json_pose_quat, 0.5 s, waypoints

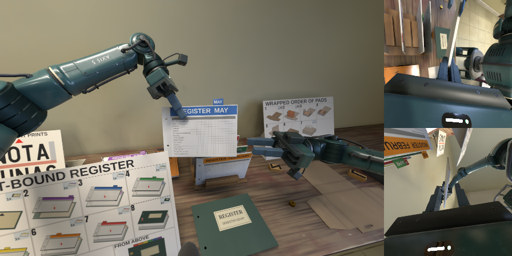R 398 -186 253, 8 100 2, -99 8 7, 34. L 453 20 329, -40 -52 -76, -90 10 42, 5. Base. Camera 119 -2 495, 84 -2 -54, -2 -100 0
{"right": {"position": [0.398, -0.186, 0.253], "rotation": [0.507, -0.456, 0.530, 0.504], "gripper": 0.034}, "left": {"position": [0.453, 0.020, 0.329], "rotation": [0.347, 0.672, -0.654, 0.038], "gripper": 0.005}, "base": [0.000, 0.000, 0.000]}

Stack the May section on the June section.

{"right": {"position": [0.391, -0.186, 0.240], "rotation": [0.681, -0.549, 0.344, 0.342]}, "left": {"position": [0.457, 0.019, 0.329], "rotation": [0.340, 0.676, -0.652, 0.044], "gripper": 0.000}}
